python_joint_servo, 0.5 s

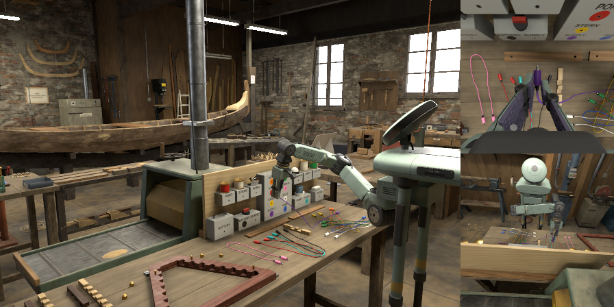R joints 29 116 -68 97 105 -103 75, 684 198 212, 24 -1 -97, -1 -100 1, 13. Torso joints 589. Base. Camera -392 1554 698, 71 -68 -16, -70 -72 -2
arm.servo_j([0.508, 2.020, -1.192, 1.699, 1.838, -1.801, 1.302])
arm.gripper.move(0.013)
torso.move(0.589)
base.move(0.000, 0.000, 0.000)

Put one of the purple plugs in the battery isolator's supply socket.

arm.servo_j([0.483, 2.014, -1.196, 1.687, 1.826, -1.803, 1.312])
arm.gripper.move(0.008)
